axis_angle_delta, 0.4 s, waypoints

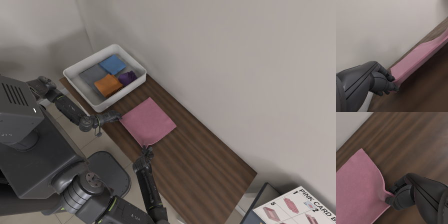R 372 -162 836, 29 82 -50, 39 -57 -72, 0, tips 14 33 104, 18 46 105, 4 45 104, -10 42 103, -24 44 92. L 378 80 829, 50 -14 -86, -85 12 -51, 0, tips 13 -34 106, 17 -48 107, 4 -43 106, -11 -38 102, -23 -39 92. Base. Camera 188 -357 1828, 40 24 -89, 70 -70 13

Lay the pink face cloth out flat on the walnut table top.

right position: -0.4 -0.2 -0.3; rotation: -0.54 0.84 -0.04 0.7; gripper: 0.0; thumb: 0.0 1.4 -0.5; index: -0.1 -0.7 -0.2; middle: 0.0 0.0 0.0; little: 0.0 0.0 0.0
left position: -0.3 0.1 -0.4; rotation: 0.10 0.99 0.10 0.6; thumb: 0.1 -2.1 -0.8; index: 0.0 1.6 -0.6; middle: 0.0 0.6 -0.3; ring: 0.0 -0.1 0.0; little: 0.0 0.0 0.0
base: 0.0 0.0 0.0
